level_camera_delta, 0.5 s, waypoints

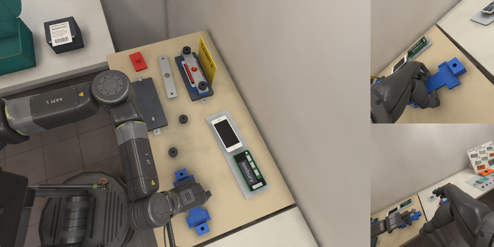R -125 361 -250, 35 60 72, 92 -7 -39, 96, tips 15 -12 123, 21 106 124, 4 106 125, -13 107 122, -28 104 102. L 39 678 11, 0 100 0, -92 0 -38, 21, tips 16 -21 107, 17 -71 108, 6 -43 67, -10 -40 59, -21 -40 54. Camera 1525, 3 93 37, 100 -3 0

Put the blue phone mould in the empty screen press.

R500500500500500500500 L499455504500500500485t500493498i500506498m500499496r500499498l500498497
